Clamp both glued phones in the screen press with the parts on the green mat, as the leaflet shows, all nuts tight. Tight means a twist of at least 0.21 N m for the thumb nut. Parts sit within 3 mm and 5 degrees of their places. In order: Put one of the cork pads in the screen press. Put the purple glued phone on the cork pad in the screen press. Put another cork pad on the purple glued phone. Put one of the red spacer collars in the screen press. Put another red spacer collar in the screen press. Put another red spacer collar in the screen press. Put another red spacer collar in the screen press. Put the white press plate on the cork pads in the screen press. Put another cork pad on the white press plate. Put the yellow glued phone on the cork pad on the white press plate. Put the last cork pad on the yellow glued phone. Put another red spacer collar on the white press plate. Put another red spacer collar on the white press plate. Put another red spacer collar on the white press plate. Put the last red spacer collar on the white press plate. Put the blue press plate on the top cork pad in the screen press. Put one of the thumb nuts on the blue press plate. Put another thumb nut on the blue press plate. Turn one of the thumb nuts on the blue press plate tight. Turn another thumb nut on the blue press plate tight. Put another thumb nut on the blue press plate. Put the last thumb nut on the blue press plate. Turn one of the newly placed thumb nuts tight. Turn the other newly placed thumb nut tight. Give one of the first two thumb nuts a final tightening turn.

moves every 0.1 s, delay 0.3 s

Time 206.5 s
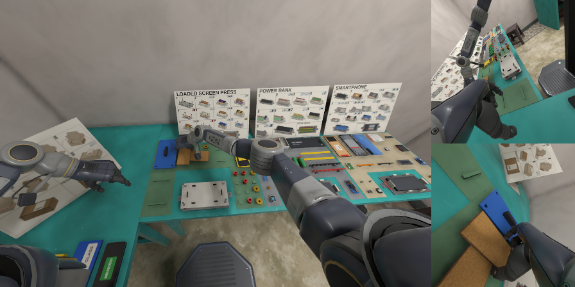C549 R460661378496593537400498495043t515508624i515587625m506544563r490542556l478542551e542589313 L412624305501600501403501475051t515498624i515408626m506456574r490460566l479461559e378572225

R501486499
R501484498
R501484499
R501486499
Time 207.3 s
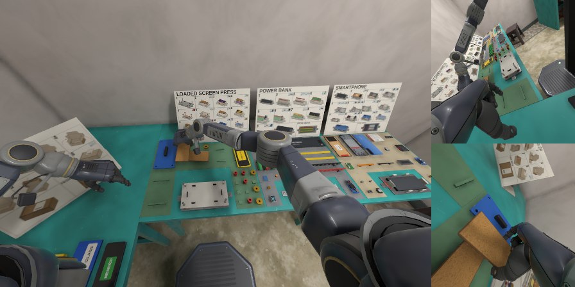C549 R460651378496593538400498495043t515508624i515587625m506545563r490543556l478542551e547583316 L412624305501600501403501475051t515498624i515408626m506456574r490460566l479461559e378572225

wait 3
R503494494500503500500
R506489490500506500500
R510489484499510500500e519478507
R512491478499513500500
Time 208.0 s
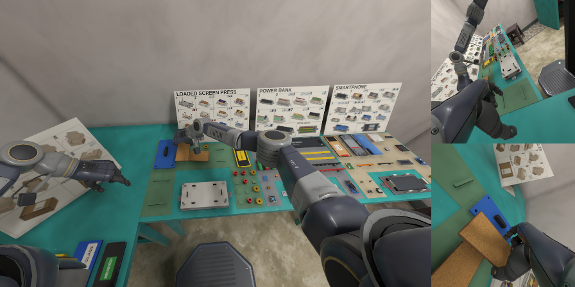C549 R460651378496593538400498495043t515508624i515587625m506545563r490543556l478542551e547583316 L412624305501600501403501475051t515498624i515408626m506456574r490460566l479461559e378572225

R513493475499515501500e516472506
R514494475498515501500e515482503
R514493475498515500500t502521498e513490501
R515492473499517500500e514499499
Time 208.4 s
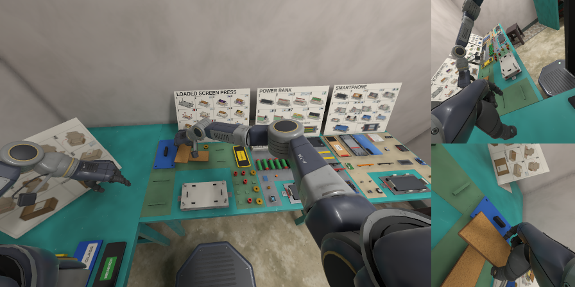C549 R464647372502593537400498509043t515508624i515587625m506545563r490543556l478542551e555574319 L412624305501600501403501475051t515498624i515408626m506456574r490460566l479461559e378572225

R516492472499519500500e514504498
R517492471499520501500e510507498
R517494471499520500500e506509498
R517497471499520500500e502510498
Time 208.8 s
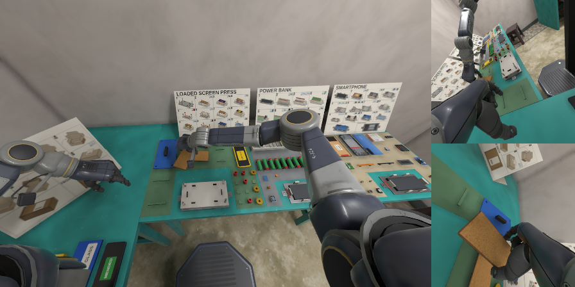C549 R470644360510593535405498532043t515508624i515587625m506545563r490543556l478542551e562568320 L412624305501600500403501475051t515498624i515408626m506456574r490460566l479461559e378572225

R516499471499520500500e498508499
R517500471499520500500e495509499
R517500471499520500500e493510499
R517500470499520499500
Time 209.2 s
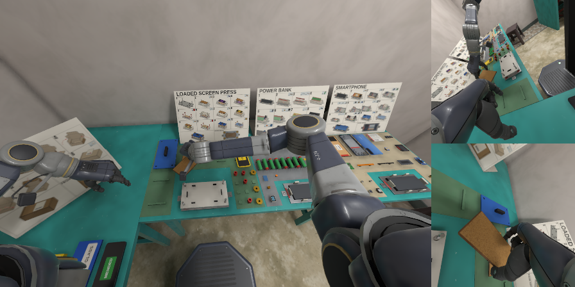C549 R478642348518594529419497559043t515508624i515587625m506545563r490543556l478542551e566572319 L412624305501600501403501475051t515498624i515408626m506456574r490460566l479461559e378572225

R517501470499519499500
R518501470498519499500
R518501470498520499500e486507499
R518501470499520499500e484506499
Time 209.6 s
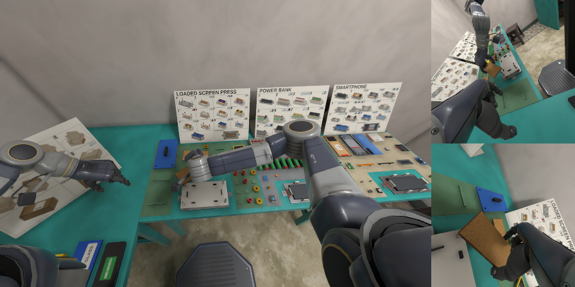C549 R485641335525594522441497580043t515508624i515587625m506545563r490543556l478542551e564576319 L412624305501600501403501475051t515498624i515408626m506456574r490460566l479461559e378572225

R517501471499519499500e487512497
R516504473498518500500e490516495
R514508477498515500500e492515495
R510514485499510499500
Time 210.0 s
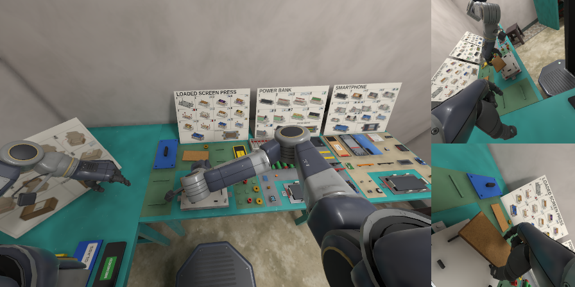C549 R493642322529595513467498594043t515508624i515587625m506545563r490543556l478542551e559581318 L412624305500600501403501475051t515498624i515408626m506456574r490460566l479461559e378572225

R505518492
R502514496500502499500
R501508498
hold
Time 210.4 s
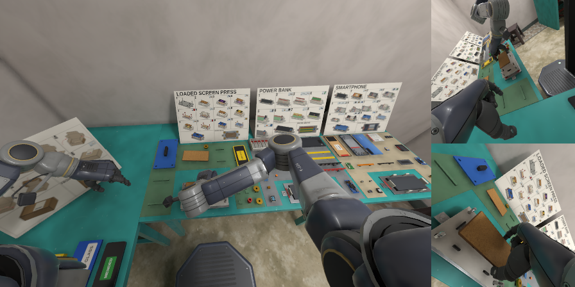C549 R498645313531595505488499599043t515508624i515587625m506545563r490543556l478542551e557587316 L412624305501600501403501475051t515498624i515408626m506456574r490460566l479461559e378572226

hold
hold
hold
hold
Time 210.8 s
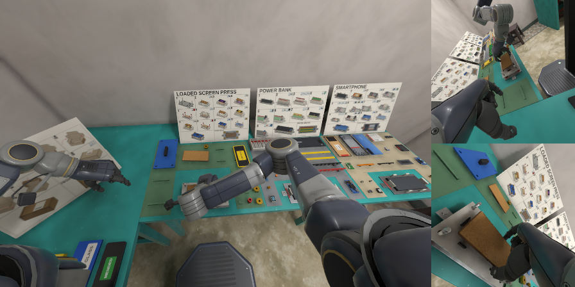C549 R499649312532595504490499599043t515508624i515587625m506545563r490543556l478542551e556590315 L412624305501600501403501475051t515498624i515408626m506456574r490460566l479461559e378572226

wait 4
R501500500
hold
hold
R501501499
R501503500
R500505500499500499500
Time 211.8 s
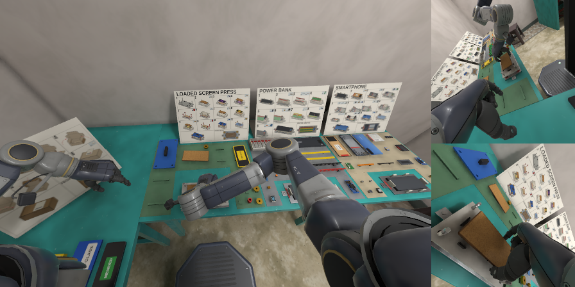C549 R499649312532595504490499599043t515508624i515587625m506545563r490543556l478542551e556590315 L412624305501600501403501475051t515498624i515408626m506456574r490460566l479461559e378572226

R500507500
R501507499t501516499i501484499
R501505499t500505500i500494500
R501504499t500499500i500501500
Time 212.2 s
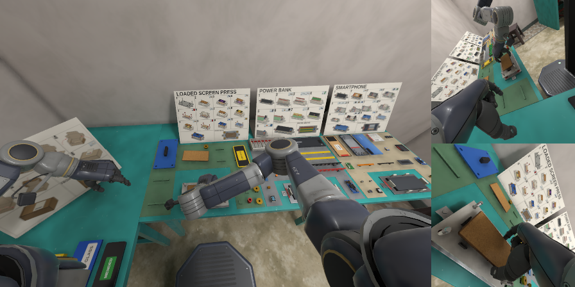C549 R498651312533594503490500599043t515508624i515587625m506545563r490543556l478542551e556590314 L412624305501600501403501475051t515498624i515408626m506456574r490460566l479461559e378572226

Rt500498500i500502500
Rt500497500i500503500
Rt500496500i500504500
Rt500494500i501506500m500499505r500498504l500498504
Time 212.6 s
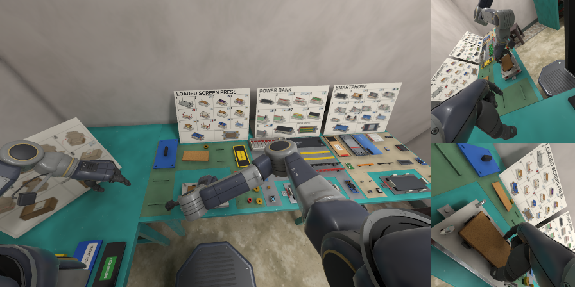C549 R498653312533594503490500599046t515505624i515588625m506545563r490543556l478542551e556591314 L412624305501600501403501475051t515498624i515408626m506456574r490460566l479461559e378572226

Rt500496500i501506500m500500506r500499503l500499503
R501499500i501505500m500501507r500498507l501498506
R501493500m500500506r500499504
R502485500500499500500i500501500m500499505r500500504l500500503e502491504
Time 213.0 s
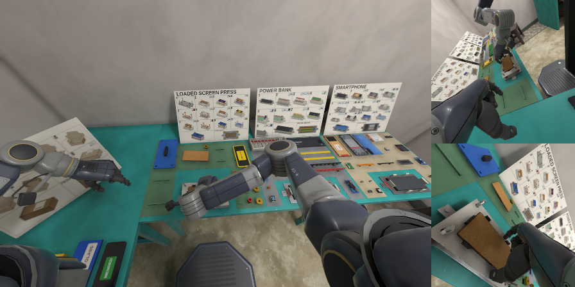C549 R499653312533594503490500599053t515500624i515593625m506544566r490542558l478540553e556591314 L412624305501600501403501475051t515498624i515408626m506456574r490460566l479461559e378572226

R504476502499497501500i500498500r500500502l500500502e507485506
R506472506499494501500r500500502e515482507
R511480512498489502500m500500501e527481505
R514490518497486502500r500499501l501500501e538481502
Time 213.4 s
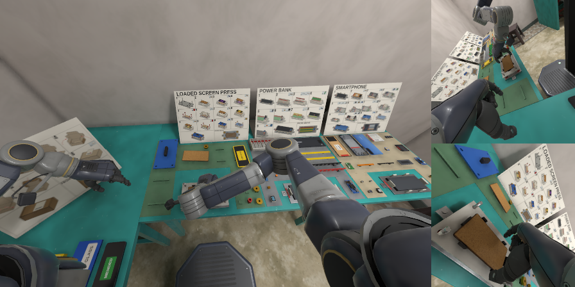C549 R499649313533594503488500599055t515500624i515596625m506543573r490541563l478539557e556590314 L412624305501600501403501475051t515498624i515408626m506456574r490460566l479461559e378572226

R517496520497484502500r500499501e544481498
R517499520497482503500r500499501e546480494
R517500520497482503500e546481490
R517500521497483503500e544481487
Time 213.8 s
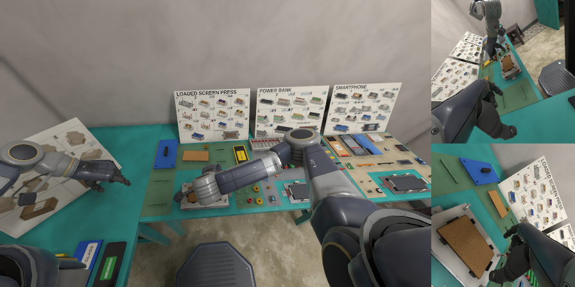C549 R503642319530595505471504596054t515500624i515594625m506543574r490541565l479539559e567582317 L412624305501600501403501475051t515498624i515408626m506456574r490460566l479461559e378572225

R517501521497483503500
R517501521497482504500
R517502520497482504500
R517504520497483503500
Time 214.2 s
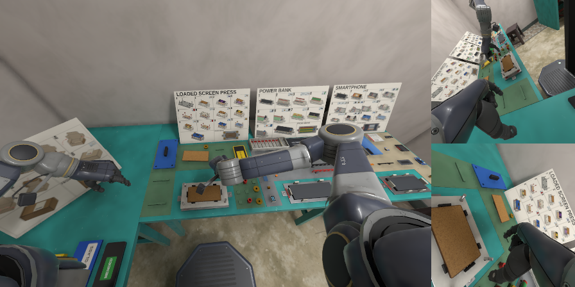C549 R510643329524597508446507584054t515500624i515594625m506543574r490540566l479539559e587573313 L412624305501600501403501475051t515498624i515408626m506456574r490460566l479461559e378572225

R517505521497482503500e515474491
R517506520496482503500
R515505519497484503500
R514504518498486503500e499481500
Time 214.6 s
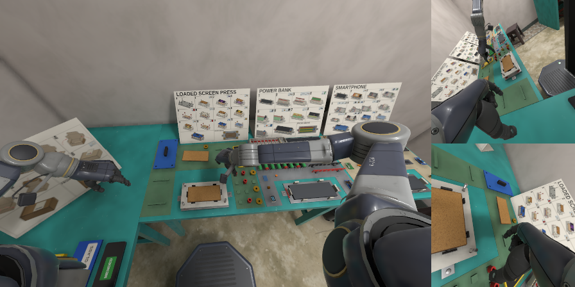C549 R517644338518598508425508566054t515500624i515594625m506543574r490540566l479539559e600565306 L412624305501600501403501475051t515498624i515408626m506456574r490460566l479461559e377572225

R514503518498486503500e504500497 Le499500501
R514504518498486502500
R513505517498486503500
R514505518497484503500
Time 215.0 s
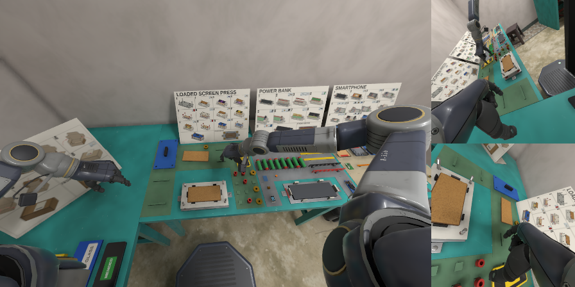C549 R524647347513599507412508546054t515500624i515594625m506543574r490540566l479539559e602554305 L412624305501600501403501475051t515498624i515408626m506456574r490460566l479461559e378572225

R516506520497482503500e498536497
R516506521497481503500
R516506520497482502500
R515506519497483502500
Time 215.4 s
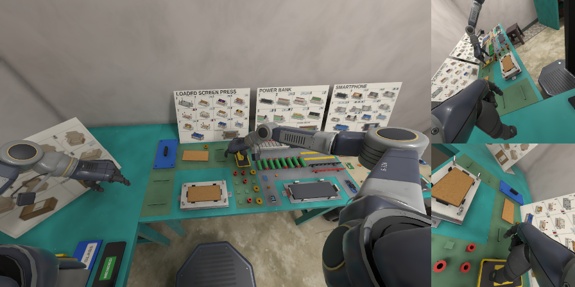C549 R530649356507600505403505525054t515500624i515594625m506543574r490540566l479539559e606566301 L412623305500600501403501475051t515498624i515408626m506456574r490460566l479461559e377572225

R514505518498484502500
R511504513499488502500
R508503508499493501500
R505501504499496500500
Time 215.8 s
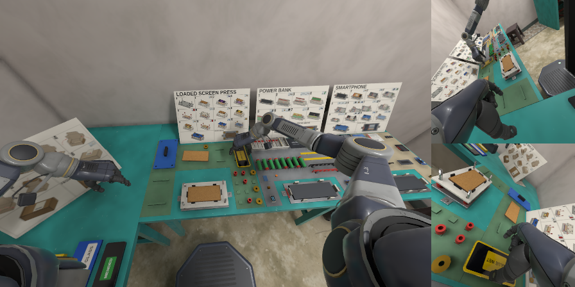C549 R536652365502600501400502498054t515500624i515594625m506543574r490540566l479539559e599577304 L412624305500600501403501475051t515498624i515408626m506456574r490460566l479461559e377572225

R503500502500497500500
hold
hold
hold
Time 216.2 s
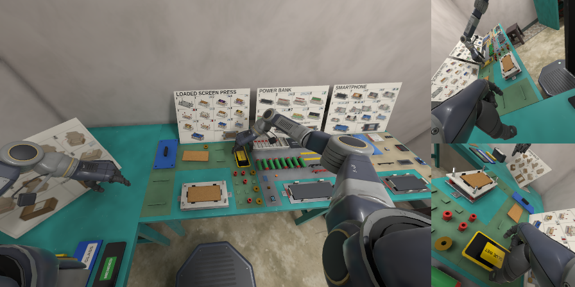C549 R539653368500600499401500487054t515500624i515594625m506543574r490540566l479539559e593580307 L412624305500600501403501475051t515498624i515408626m506456574r490460566l479461559e377572225

Rm500500501
Rt500497500i502503500m499501511
Rt500493500i505508500m498515535
Rt500490499i506508500m499537546
Rt500492499i506508499m501557537
Rt500495499m502542517
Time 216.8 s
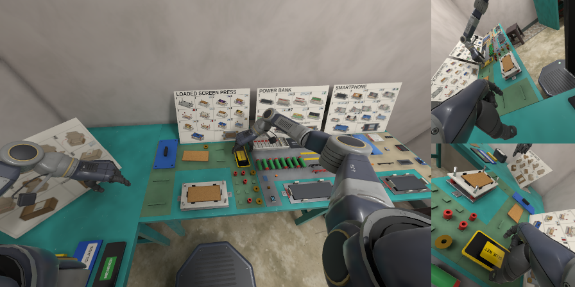C549 R539653368500600500401500486055t515499624i516595625m506543577r490540566l479539559e592580308 L412624305500600501403501475051t515498624i515408626m506456574r490460566l479461559e377572225

Rm501527502
Rm500512499
Rm500507499
R501504499t500508502i500495501m500496500
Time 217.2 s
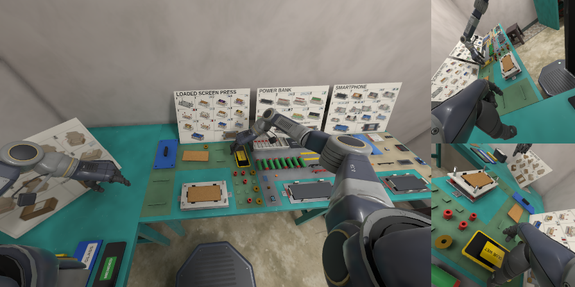C549 R539653368500600500401500486096t515489623i523605625m506595626r490540566l479539559e592580308 L412624305500600501403501475051t515498624i515408626m506456574r490460566l479461559e377572225

R501511497t500509502m500490500
R501516496t500508501m500495500
R500516497t500504500i501501499m500495500e494506501
R500512498t500510500i501496499m500489500
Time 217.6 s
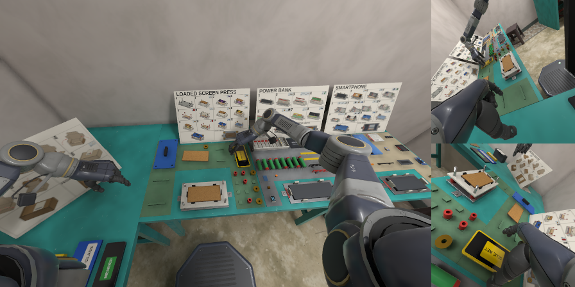C549 R539654368500600500401500486096t515489623i523603625m506605625r490540566l479539559e592580308 L412624305500600501403501475051t515498624i515408626m506456574r490460566l479461559e377572225

R501508499t500511500i501500499m500488500
R500504499t500511500i500509498m500488500
Rt500499500m500495500
Rt500502500i500500499m500499500
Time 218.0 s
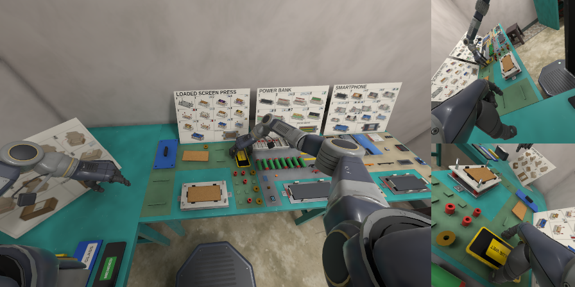C549 R539661368500600500401500486080t515499625i524595627m506594625r490540566l479539559e590583308 L412624305500600501403501475051t515498624i515408626m506456574r490460566l479461559e377572225

Rt500511500i500491501m500495499r500501498l500500498
Rt501520499i499487502m500492499r500500497
Rt501521499i499491502m500491499l501500497
Rt500520498i500493500m500488498r500500497
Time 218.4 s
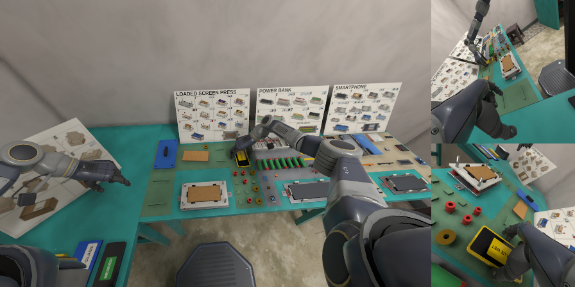C549 R539662368500600500401500486075t515504625i524602625m506587626r490540566l479539559e589584308 L412624305500600501403501475051t515498624i515408626m506456574r490460566l479461559e377572225

Ri500495500m500486498r500500497l501500498
Rl500500498
Rr500500497l500500498
Ri500497500l500500498
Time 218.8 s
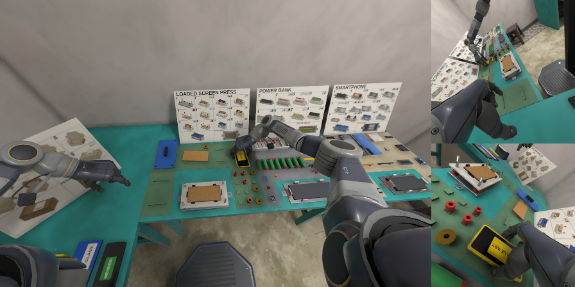C549 R539662368500600500401500486065t516509625i523590627m506588626r490540562l479539556e589584308 L412624305500600501403501475051t515498624i515408626m506456574r490460566l479461559e377572225

hold
Rr500501498l500501498
hold
R499498498
R499489497500501500500r499501499l500501499
R499480497500502500500
R498480496500503500500
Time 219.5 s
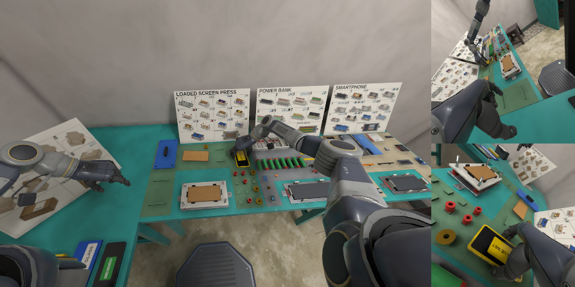C549 R539662368500600500401500486065t516509625i523589627m506588625r490541558l479540552e589584308 L412624305500600501403501475051t515498624i515408626m506456574r490460566l479461559e377572225

R496484494500504500500t499518498i500496500r500501499l500501499
R493486491500507500500e514490494
R490486487500511500500e518488491
R486485481500515500500e521487488
